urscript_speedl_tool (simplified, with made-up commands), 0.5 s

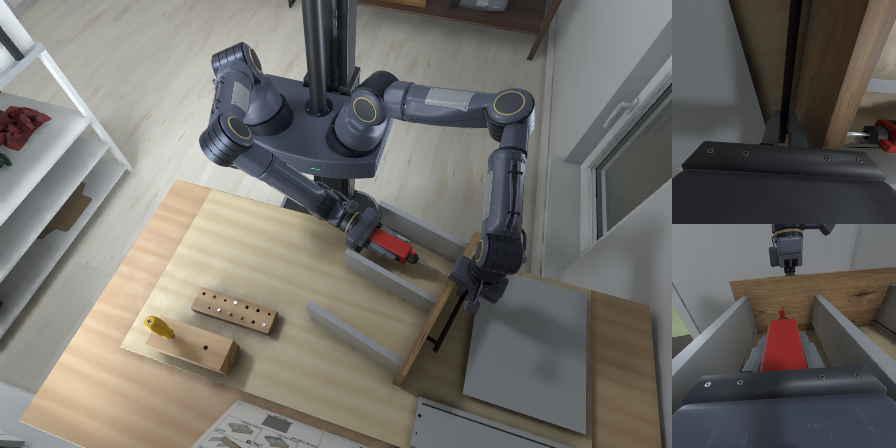R 140 909 458, 83 12 -54, -55 -1 -84, 42. L 294 896 331, -2 100 2, -84 -3 54, 11. Base. Camera 988, -1 86 51, 100 2 0

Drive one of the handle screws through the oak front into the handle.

right: speedl(in_tool([-0.003, 0.001, -0.013, 0.00, -0.01, -0.02]), a=5)
right: rq_move(181)
left: speedl(in_tool([0.000, -0.009, 0.000, 0.00, 0.00, 0.00]), a=5)
left: rq_move(255)
set_base([0.000, 0.000, 0.000])
